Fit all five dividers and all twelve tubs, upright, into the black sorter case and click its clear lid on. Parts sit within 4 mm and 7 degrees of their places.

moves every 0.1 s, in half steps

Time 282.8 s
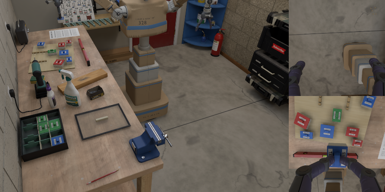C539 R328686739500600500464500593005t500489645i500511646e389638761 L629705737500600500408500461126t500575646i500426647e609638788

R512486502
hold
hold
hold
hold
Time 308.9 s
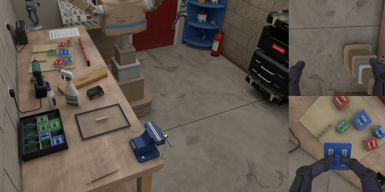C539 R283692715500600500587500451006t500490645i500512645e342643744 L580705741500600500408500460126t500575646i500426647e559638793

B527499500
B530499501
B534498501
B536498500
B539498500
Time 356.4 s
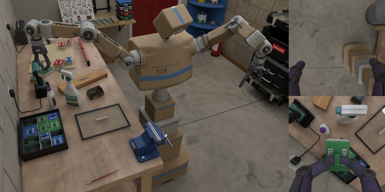C539 R360684538500600500591500459006t500489645i500511646e425636553 L662705540500600500409500459126t500575646i500426647e641638591

B533495500
B530495500
Rt500521489i500468481 B528495500
B524496500
B522497500
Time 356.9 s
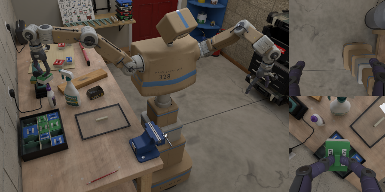C539 R364684523500600500591500459005t500489645i500511646e429636538 L665705525500600500409500459126t500575646i500426647e644638576

B519497500
B516497500
B513497500
B510498500
B506499500
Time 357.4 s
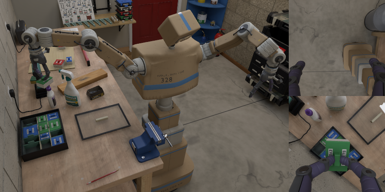C539 R366684516500600500591500459005t500489645i500511646e431636530 L667705517500600500409500459126t500575646i500426647e646638568

B503500500
hold
hold
hold
hold
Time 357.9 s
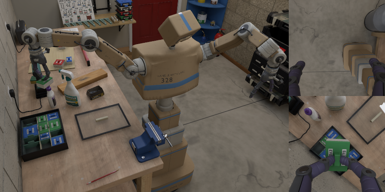C539 R367684515500600500591500459005t500489645i500511646e431636529 L668704517500600500409500459126t500575646i500426647e647638567

R503508492500496500500
R502520482500490500500
R502538467500482500500
R501552451498474499500
R502572437497466501500
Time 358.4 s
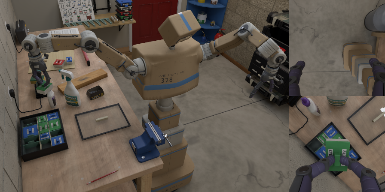C539 R367692508501600500595499470005t500489645i500511646e431637527 L668705516500600500409500459126t500575646i500426647e647638567

R503584427497462501500
R504588420499460502500
R502590418500458500500
R502592418497458501500
R502590420496460501500
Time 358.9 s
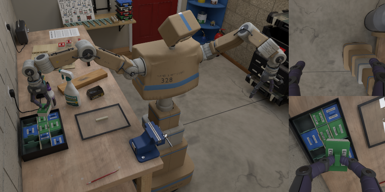C539 R367715488501600501600499505005t500489645i500511646e427646518 L668705516500600500409500459126t500575646i500426647e647638567

R502592418496460501500
R502588420497460501500
R501578432497466501500
R502564448497472501500
R501548468497482501500
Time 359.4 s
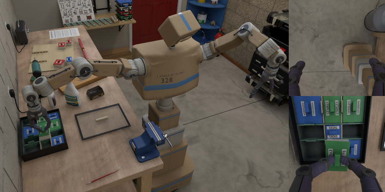C539 R368737469501600500593499536005t500489645i500511646e423664507 L668705516500600500409500459126t500575646i500426647e647638567

R499536485497490501500
R499518496
hold
R503496503
hold
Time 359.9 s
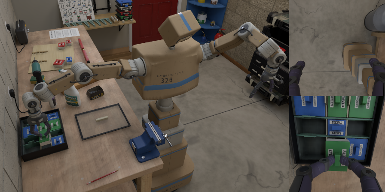C539 R368743466501600499592500540005t500489645i500511646e422668505 L668705516500600500409500459126t500575646i500426647e647638568

hold
hold
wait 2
R504494501
hold
hold
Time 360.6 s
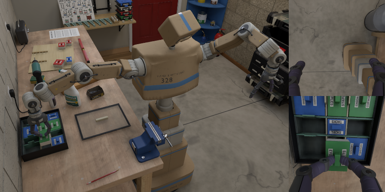C539 R368743466500600499592500540005t500489645i500511646e422668505 L668705516500600500409500459126t500575646i500426647e647638567

hold
R498504499
R496514499
R496524501
R499530502500500500500
